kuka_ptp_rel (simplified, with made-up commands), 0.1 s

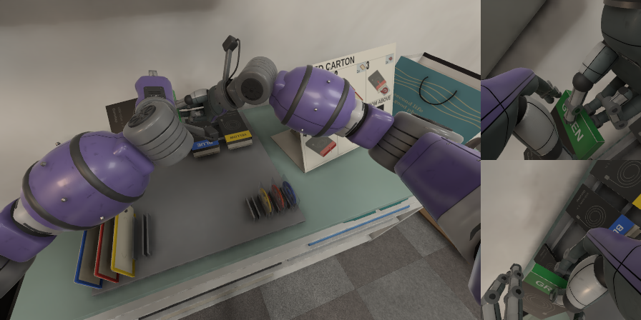R joints 86 40 -59 102 69 -48 131, 597 -2 213, 18 98 -13, 60 -21 -77, 9, tips 15 34 124, 23 58 125, 7 58 125, -10 43 56. L joints 84 21 -66 114 -12 -92 57, 596 24 221, 63 18 -76, -78 10 -62, 96, tips 15 12 123, 23 -106 124, 7 -106 125, -10 -41 66. Torso joints 411. Base. Head -19 49. Camera 167 -25 488, 62 -21 -76, -32 -95 0

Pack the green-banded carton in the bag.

R: PTP_REL {A1 0.14, A2 1.44, A3 -0.33, A4 -0.10, A5 1.34, A6 0.59, A7 -3.63}
R: GRIP(0.0)
L: PTP_REL {A1 -0.05, A2 0.02, A3 -0.02, A4 -0.02, A5 -0.03, A6 0.04, A7 0.03}
L: GRIP(95.6)
